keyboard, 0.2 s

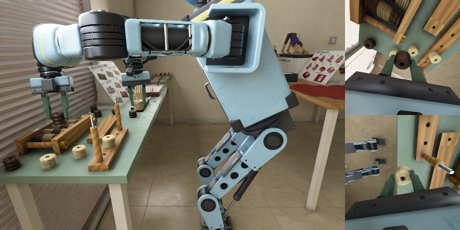R -152 196 781, 0 100 1, -98 1 -22, 40. L -386 183 600, 4 98 -20, 98 1 22, 40. Base. Camera 1109, -1 32 95, 100 5 0

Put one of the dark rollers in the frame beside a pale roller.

R> x10 L> x12 B 1 34 -2.0
